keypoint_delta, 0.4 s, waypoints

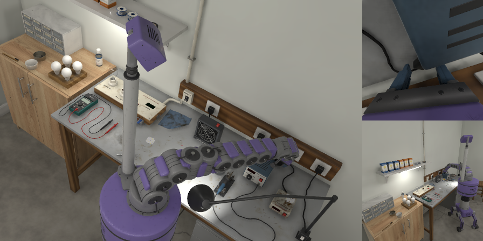R 732 1424 1152, 15 90 40, -78 -14 61, 62. Base. Camera 1474, 9 71 70, 99 -13 0

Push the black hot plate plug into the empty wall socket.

R501509504501500501501500501 B500500500
